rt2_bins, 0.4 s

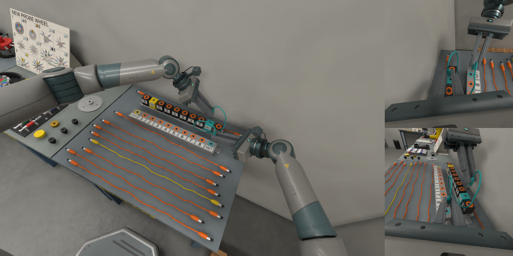R 695 -207 99, 22 84 -49, 97 -26 0, 13. L 779 -142 138, 18 -68 -71, -97 -26 0, 13. Base. Camera 263 -250 682, 58 20 -79, 42 -90 8

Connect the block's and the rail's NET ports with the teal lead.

0 128 128 114 128 128 128 255 128 128 115 128 128 128 255 128 128 128
